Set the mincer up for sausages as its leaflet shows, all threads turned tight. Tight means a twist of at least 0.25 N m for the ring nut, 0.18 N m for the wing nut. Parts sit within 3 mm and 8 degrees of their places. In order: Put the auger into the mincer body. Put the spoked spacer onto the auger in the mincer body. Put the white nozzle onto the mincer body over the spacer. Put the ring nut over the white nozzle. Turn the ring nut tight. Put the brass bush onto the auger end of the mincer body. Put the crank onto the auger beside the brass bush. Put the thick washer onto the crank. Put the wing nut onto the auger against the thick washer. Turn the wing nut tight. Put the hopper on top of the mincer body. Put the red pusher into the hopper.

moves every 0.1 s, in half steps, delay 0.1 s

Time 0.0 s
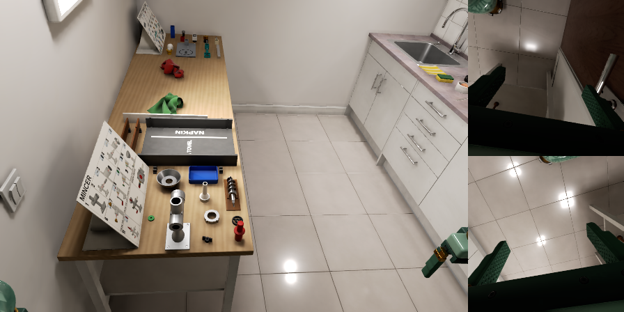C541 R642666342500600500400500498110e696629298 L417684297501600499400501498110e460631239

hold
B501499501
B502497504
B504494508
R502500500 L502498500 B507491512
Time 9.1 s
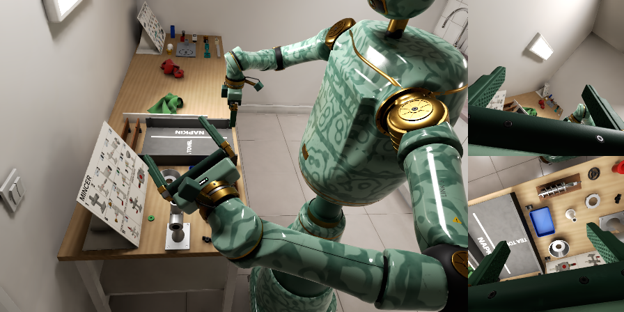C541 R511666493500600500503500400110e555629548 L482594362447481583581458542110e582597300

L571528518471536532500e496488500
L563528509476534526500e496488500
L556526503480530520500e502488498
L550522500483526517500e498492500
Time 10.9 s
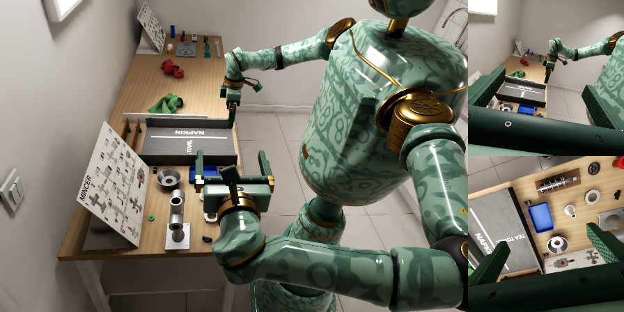C541 R509666493496600499504500400110e555628548 L507604366491500600600500509110e582591299

R460502499498490522500e501492508
R452500500500488528500e501490508
R442498499501484532500e501490508
R434492498503480538500e501488508
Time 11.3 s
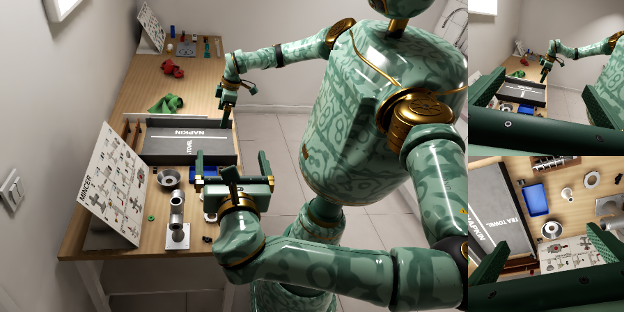C541 R499667493478597498512501401110e555626550 L507604366491500600600500509110e583591299

R426484500504474545500e503488510
R422476499508468549500e505488512
R420466497514462553500e505486512
R418454493519456558500e505484512
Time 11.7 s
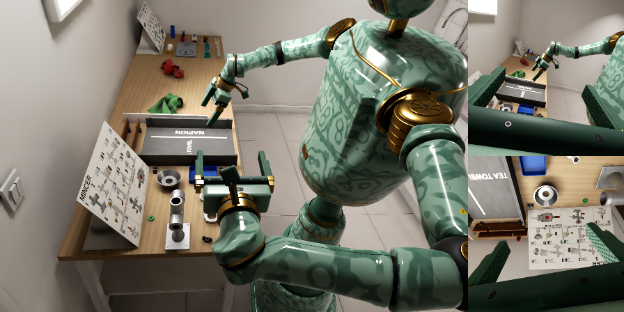C541 R483664493449586495530512405110e555624552 L507604366491500600600500509110e583591299

R423444487525452562500e505484512
R432434478532446567500e507484515
R442424469540440570500e507482515
R459420458546436570500e507482515
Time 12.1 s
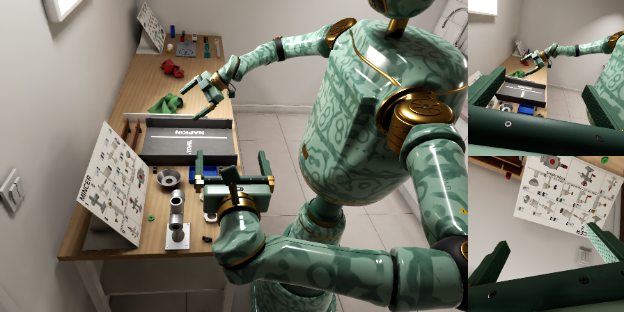C541 R468653490422562487547543423110e556621554 L507604366491500600600500509110e583591299

R478420450552432573500e507482515
R499428440560430573500e507482515
R522440434566430574500e505480512
R544458429568428574500
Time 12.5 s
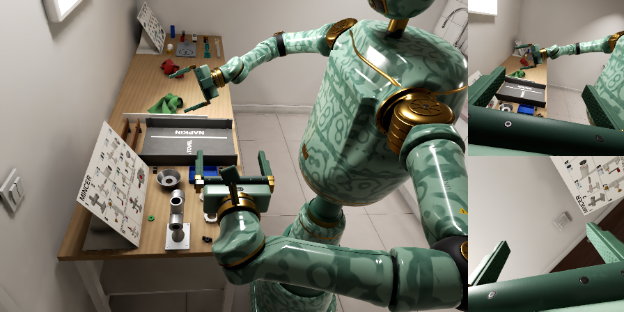C541 R463636478412524459534592480110e557616557 L507604366491500600600500509110e582591299

R562480431570426572500
R575504438572426568500
R585524449573426566500
R591546464571428562500
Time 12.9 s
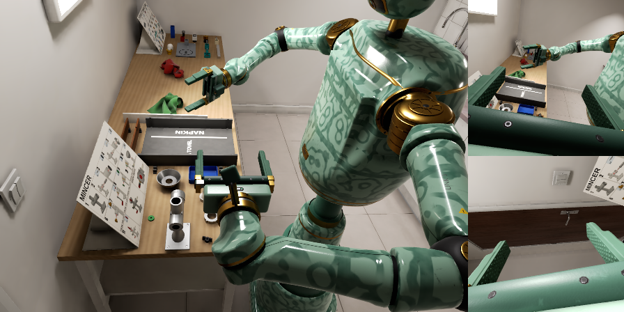C541 R476633465434514426480591535110e558612560 L507604366491500600600500509110e582591299

R592564480570430556500
R590576500566432552500
R585582517562432545500e509490509
R578584533559436537500e507492507
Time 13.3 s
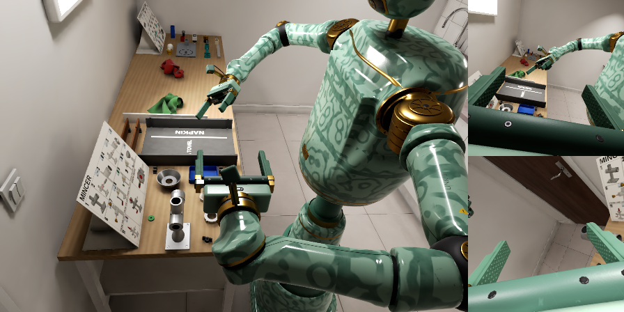C541 R493645461462531413432555549110e559609562 L507604366491500600600500509110e583591299

R568584546557440533500e505488506
R560578555552444526500e505488506
R551570561546450522500
R543560562541456517500
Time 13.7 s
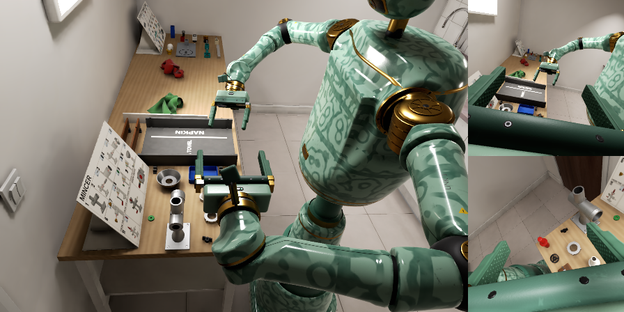C541 R507662470488560421405517528110e561607563 L507604366491500600600500509110e583591299

R535550559537462513500
R528540555531468509500
R522532546526474506500
R517522536520480504500
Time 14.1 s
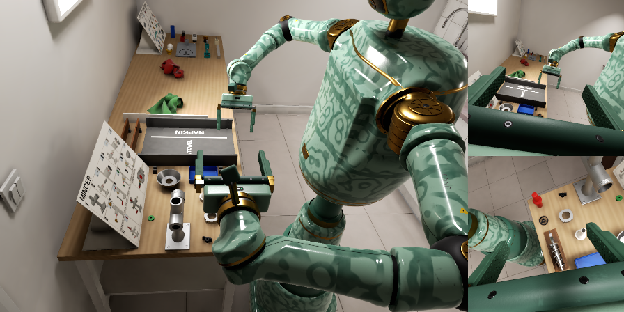C541 R515674483501579439400502500110e562604565 L507604366491500600600500509110e583591299

R512514525514486503500e502502500
R507508515508492503500e504504500
R503504506504498500500
hold
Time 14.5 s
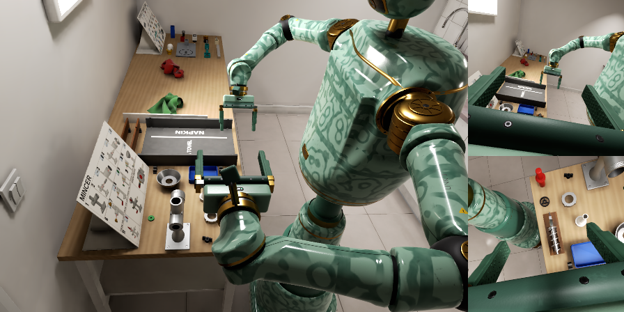C541 R517677488504584447400500491110e563604565 L507604366491500600600500509110e582591299

hold
hold
R500504498e502510500 L502506500e500510500
R500514498e504522500 L502514500e500522500
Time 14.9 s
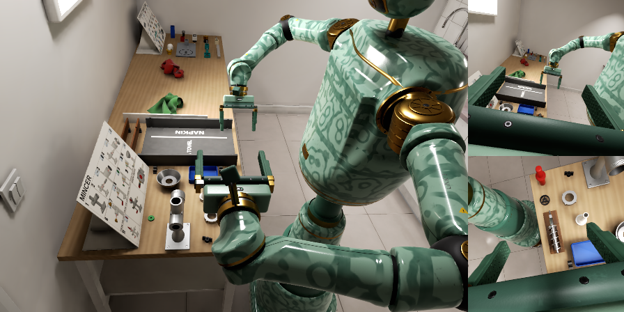C541 R517677488504585447400500492110e563604565 L507604366491500600600500509110e582591299

R502524500e504534500 L500524500e500534500
R502532500e504542502 L500532500e500542500
R502542500e504550502 L500542500e500552500
R500550500e502554500 L500548500e500556500
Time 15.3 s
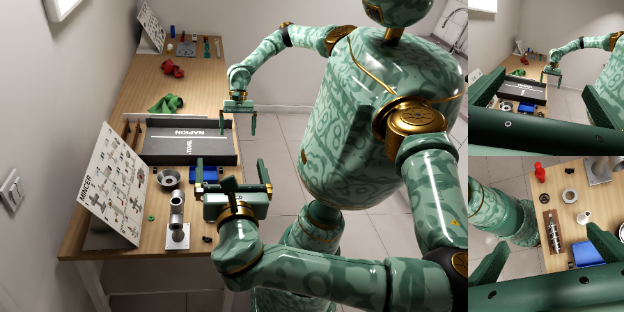C541 R518683488505585447400500491110e563611565 L507611366491500600600500509110e583598299

R500556500e500556498 L500556500e498556500
R500554500e500554498 L500554500e498554500
R500546500e500548500 L500546500e498548500
R500542500e500546500 L502542500e500546500
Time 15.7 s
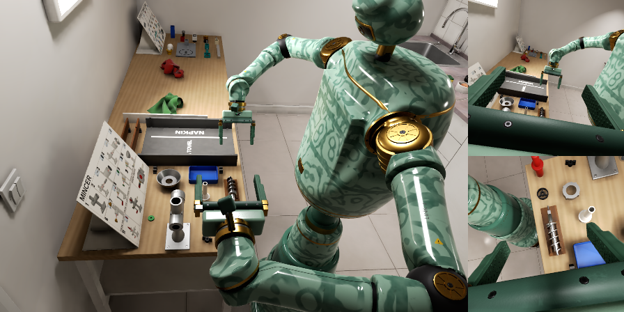C541 R517695488504585447400500492110e564622565 L507622366491500600600500509110e583609299

R500538500e502544502 L502538500e500544500
R502538500e500542502 L502538500e500542500
R502540500e500544502 L500542500e498544500
R500544500e500546502 L500544500e498546500
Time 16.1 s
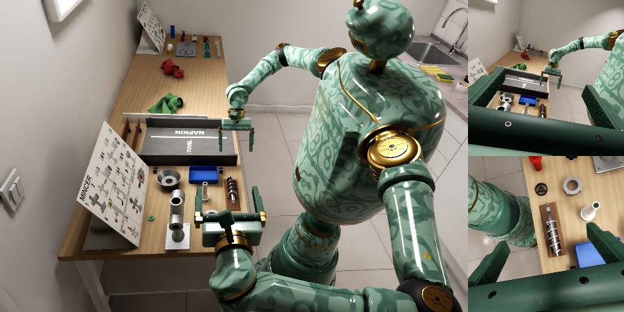C541 R517704488504585447400500491110e564634565 L507632366491500600600500509110e583621299

R500542500e500546502 L500542500e498546500
R500542500e500546502 L500542500e498544500
R502542500e500546502 L500542500e498544500
R500542500e500546502 L500542500e498544498
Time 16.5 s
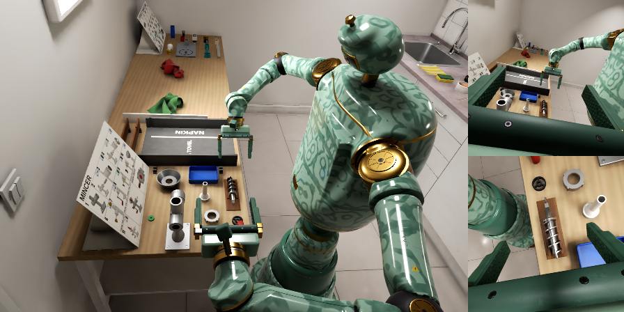C541 R517713488504585447400500492110e564641565 L507640366491500600600500509110e583628299

R500542502e498546502 L502542500e498544498
R500546502e498548502 L502544500e498546498
R500546500e498548502 L500548500e498546498
R502546498e498548502 L500546500e498546498
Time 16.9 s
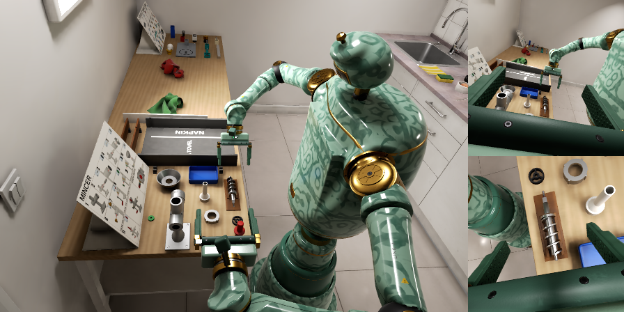C541 R517723488504585447400500492110e563654566 L507651366491500600600500509110e582640298

R502546500e498548502 L500546500e498546498
R500544500e500548502 L502544500e498544498
R500542500e498548502 L502542502e498542498
R500538500e500546502 L502538500e498540498
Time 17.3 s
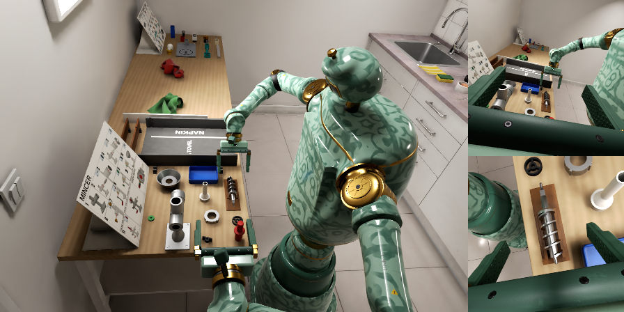C541 R517732488504585447400500492110e563661566 L507659365491500600600500509110e582647298

R500534500e500542504 L502534500e498536498
R500526500e500534504 L502526500e500530498
R500516500e502524504 L502514500e500522498
hold
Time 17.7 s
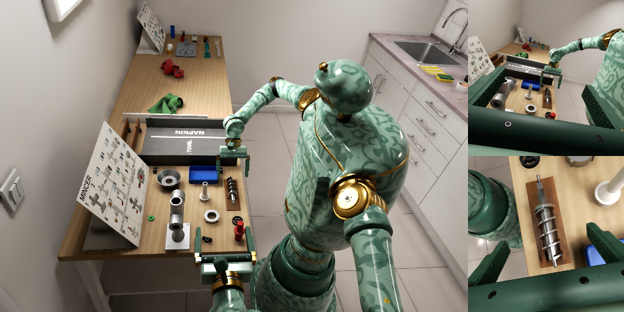C541 R517739488504585447400500492110e563671567 L507666366491500600600500509110e583656297

hold
hold
hold
hold
R500522500500500500460
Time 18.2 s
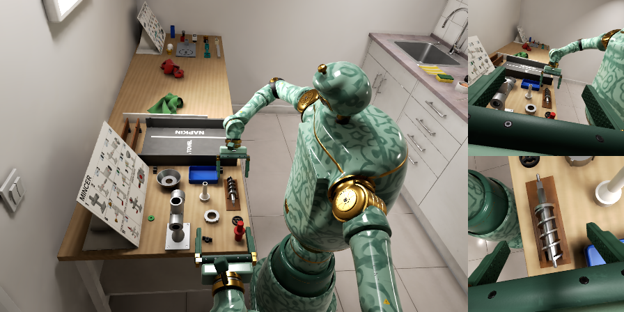C541 R517739488504585447400500491110e563671567 L507666366491500600600500509110e583656297

R500544500500500500460
R500550500500500500460
R498542502
R500532502
